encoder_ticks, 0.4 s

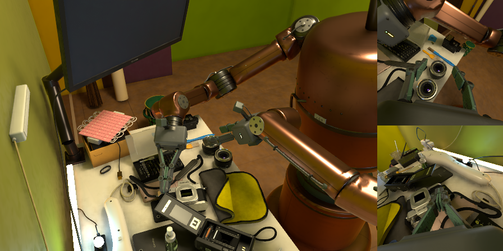R joints 62 23 -30 69 -101 51 -40, 767 115 812, 35 80 -49, 91 -41 0, 0. L joints 71 61 -58 122 -116 43 22, 553 -28 836, 40 -69 -60, -86 -50 0, 78. Torso joints 227. Camera 860 684 1466, -22 -76 -61, -96 29 -2
2750,2315,1702,2831,898,2631,1593,0,2850,2740,1393,3440,731,2536,2295,78,227

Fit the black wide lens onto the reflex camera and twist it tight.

2751,2312,1695,2820,892,2635,1593,0,2833,2716,1382,3419,702,2526,2291,72,226
